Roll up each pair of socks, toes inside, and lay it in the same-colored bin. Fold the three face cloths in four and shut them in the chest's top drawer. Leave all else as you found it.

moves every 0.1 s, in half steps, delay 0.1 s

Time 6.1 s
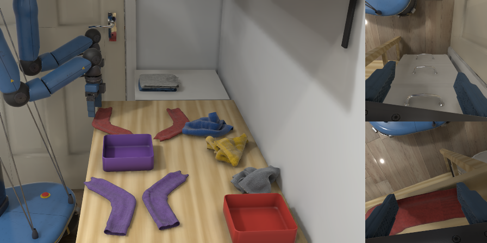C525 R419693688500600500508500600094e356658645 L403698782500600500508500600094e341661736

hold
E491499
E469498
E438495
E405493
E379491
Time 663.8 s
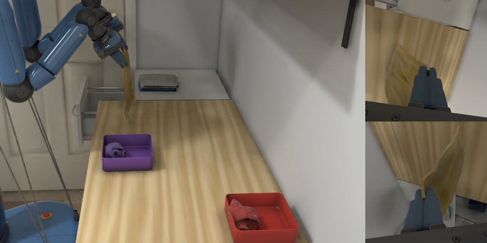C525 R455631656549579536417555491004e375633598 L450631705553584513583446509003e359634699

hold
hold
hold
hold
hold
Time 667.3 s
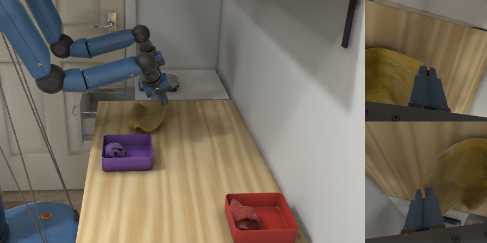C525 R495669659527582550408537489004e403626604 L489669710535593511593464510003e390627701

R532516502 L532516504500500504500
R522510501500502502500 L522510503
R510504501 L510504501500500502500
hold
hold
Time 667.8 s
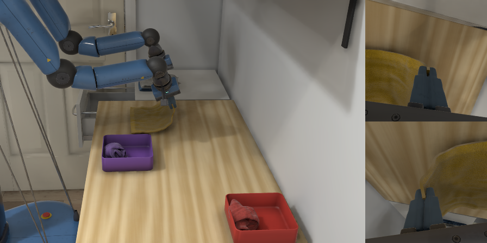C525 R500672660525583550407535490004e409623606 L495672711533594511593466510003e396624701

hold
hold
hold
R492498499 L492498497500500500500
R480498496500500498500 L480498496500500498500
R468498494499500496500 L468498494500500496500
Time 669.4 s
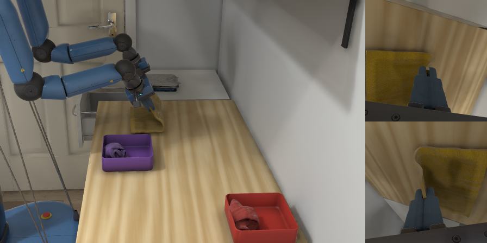C525 R478675656539580545413548490004e380633598 L472675707546588512588453509003e364633699

R468524494495502491500 L468524496499500492500
R470526496497502492500 L470526496501500490500
R472530497495504491500 L472530495501500492500
R474532495495504493500 L474532497501500492500
R474532495495504493500 L474532497501498492500
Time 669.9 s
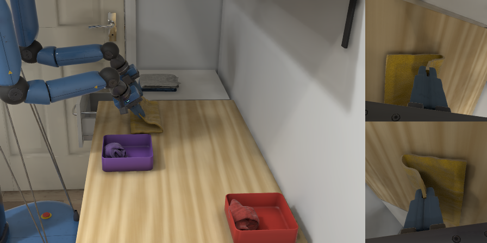C525 R470681655546579541416554491004e372634594 L464682706552585512584447508003e354634699

R476534497495504493500 L476534497501500494500
R478534497497504494500 L478532497501500494500
R482528498497502496500 L482526498501500494500
R488518499499502496500 L488520499500500496500
R494510499 L494510499
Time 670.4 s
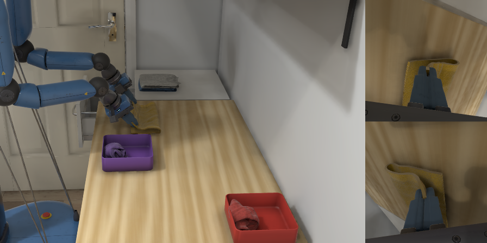C525 R464690654552577536419558491004e366634591 L458690705557581513581442508003e346633700

hold
hold
hold
hold
R506494501498500500514 L506496501500500500515
R510492501 L510492501
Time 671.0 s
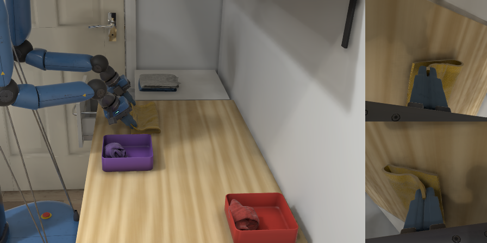C525 R463692654553577535420559491004e366634591 L458692705557581513581442508003e345633700

L508494501
R502498498 L502498500500500498516
R496494498 L496494500
R493488495 L492488499500500500505
R489482493 L488482497
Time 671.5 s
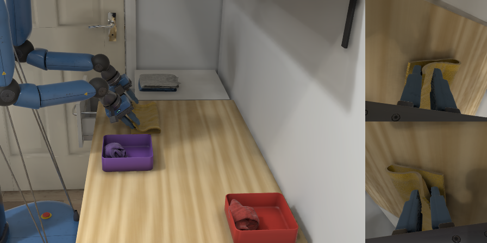C525 R464690654553577535420559491018e365634591 L459690705558581513580441508020e345633700

R487478490500500500503 L484478496
R487476490 L486474496
R487476492 L486474496500500500504
R489474493 L488474499
R491474493500500500503 L490474499
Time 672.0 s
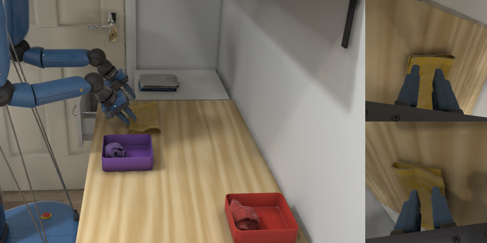C525 R461684651553577535420559491021e361634588 L455683704557581513581441508024e341633700

R493480495 L492478497
R495486495 L494484497
R498492498
L500498500
hold
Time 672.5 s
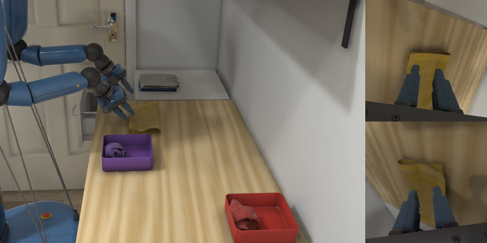C525 R459680650553577535420559491024e360633587 L453679704557581513581441508024e340633700

hold
R501488488 L502496500494496501500
R503478474498502502505 L506492499487492504503
R507468461496506503500 L510490497483488508500
R510460451494508503509 L511488493477484509505
R511456445494508503500 L513488490475484509500
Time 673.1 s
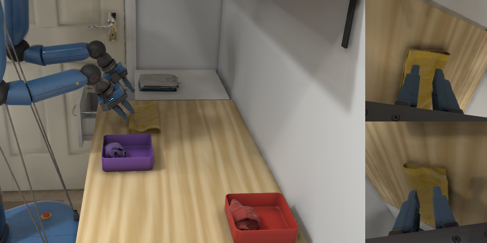C525 R460675645553578533419558492024e359633587 L454678703554584510582445518024e343633700

R509456445493506505503 L513488490475484509500
R507458444493506505500 L511490489474482511500
R509460443492508503504 L512492487474482511504
R509462443492508503500 L512494485475484509500
R509462441494506503503 L514494484477482509500
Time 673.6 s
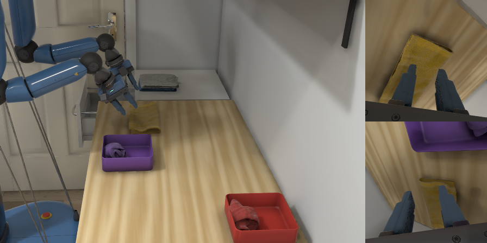C525 R463662628552583523416554494040e359633590 L458675700545589495581462545033e354634699

R510464439494504501500 L512498483480478512500
R508464438494504501503 L513500479484476514504
R508464436494502501500 L513502473486476514500
R508466434494502501503 L514502469488476515500
R508466433494502501500 L514500466488476517500
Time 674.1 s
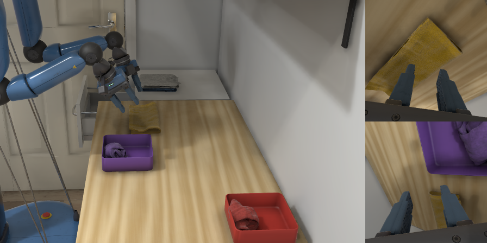C525 R465653612551584517415553494046e362634591 L462675695537592489573479565037e361634699

R509466431492502501504 L515500460488476517504
R510466433492502501500 L515502458488474515500
R510470435494502501503 L514502455486474514500
R508472434494502499500 L514500453486476516500
R506472436494502499503 L514498451486476514505
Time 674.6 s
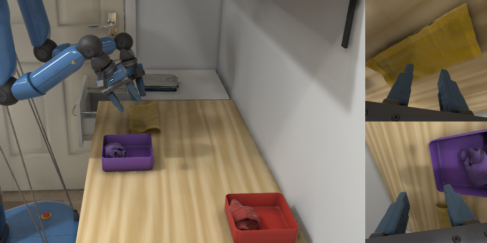C525 R467643592550586511415551492056e370634592 L466675682525596484554500584041e374632698

R507474440494502501500 L512500451488474515500
R507478446494502501500 L512502453488474515500
R506482450496502501500 L511502457496476514500
R504484454496502501500 L511504461505478511500
R503484456 L511508463513478510500
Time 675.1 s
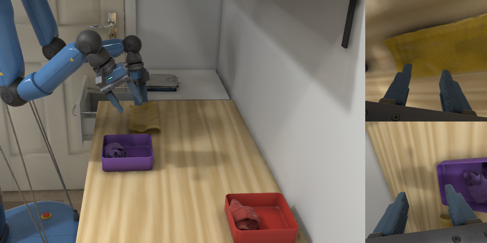C525 R469637576550586506414550491059e378633589 L470676669516597482532512594046e383629694

R505484458 L511514463519476510500
R505486460 L511518463521478509500
R504486464 L511520463521478509500
R502488466 L509524461521478509500
R502490468 L507526461519478508500
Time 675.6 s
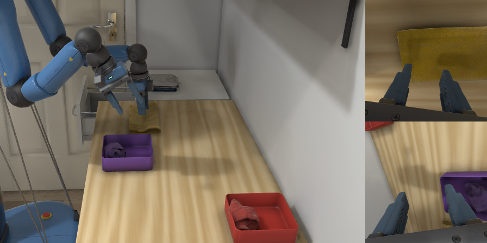C525 R470633565550587505414550490059e384632585 L473681659508600503510496599046e394623684

R504490470 L507528461519478508500
R503492472 L507528463519478508500
R503496478 L504522468517482506500
R502498486 L503516476511488505500
L501508488506494503500
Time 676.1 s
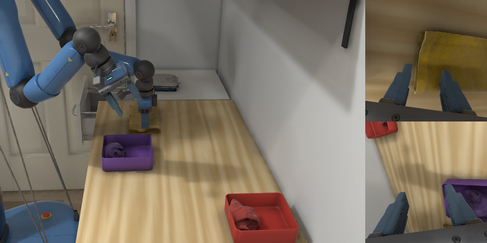C525 R471631558550587505414550490059e387631582 L474688649499598522491478597046e407612672

hold
R498498502
hold
hold
hold
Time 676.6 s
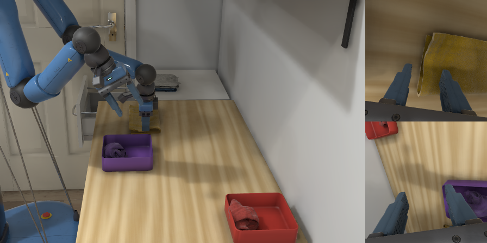C525 R471631558550587505414550490059e387631582 L474689648498597523490477597046e408611671

L498504500
L498510500
L496516500
L498520500
L496522500
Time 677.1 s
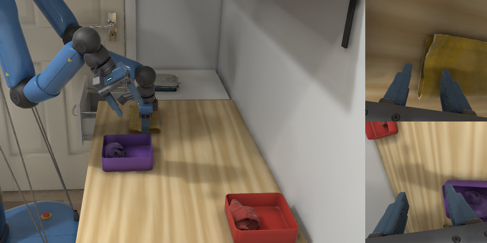C525 R471631557550587505414550490059e387631582 L474691648498597523490477597046e408611671

L496520498
L498516498
L500512500500500500496
hold
L498504504498500500492
